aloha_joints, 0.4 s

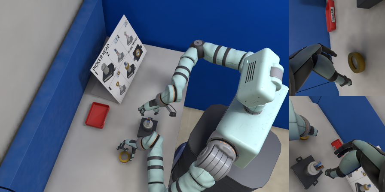R joints 76 20 -73 108 68 -95 97, 387 110 205, 0 0 -100, 82 57 0, 48, tips 13 9 105, 18 70 106, 4 69 105. L joints 15 46 -46 118 20 -108 71, 401 306 59, 8 65 -76, -99 11 -1, 50, tips 13 3 105, 13 -82 105, 5 -37 62. Torso joints 305. Base. Camera 117 615 1397, 25 -42 -87, -83 -56 3
[0.261, 0.795, -0.795, 2.059, 0.349, -1.892, 1.232, 0.62, 0.013, 0.003, 0.105, 0.013, -0.082, 0.105, 0.005, -0.037, 0.062, 1.331, 0.348, -1.274, 1.892, 1.193, -1.653, 1.696, 0.59, 0.013, 0.009, 0.105, 0.018, 0.070, 0.106, 0.004, 0.069, 0.105, 0.305, 0.000, 0.000, 0.000]

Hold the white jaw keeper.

[0.211, 0.864, -0.562, 2.211, 0.620, -1.851, 1.255, 0.62, 0.013, 0.003, 0.105, 0.013, -0.082, 0.105, 0.005, -0.037, 0.062, 1.328, 0.346, -1.277, 1.891, 1.187, -1.651, 1.697, 0.59, 0.012, 0.009, 0.105, 0.018, 0.069, 0.106, 0.004, 0.070, 0.105, 0.305, 0.000, 0.000, 0.000]
